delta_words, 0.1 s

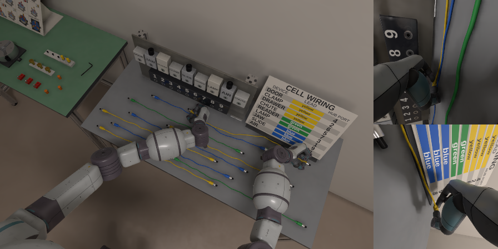R 591 1232 362, 68 61 -41, 57 -7 82, 2, tips 23 42 133, 27 72 135, 9 56 78. L 25 1272 670, -56 61 56, -66 7 -74, 4, tips 23 -42 132, 26 -77 136, 9 -54 93. Base. Camera 1279, 0 91 42, 100 0 0

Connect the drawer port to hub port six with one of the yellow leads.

R away 1 close 2t501505499i501494497m500500501 L left 1 down 4 tipaway 0 open 1t502500501i501504500m500500500 B500500500
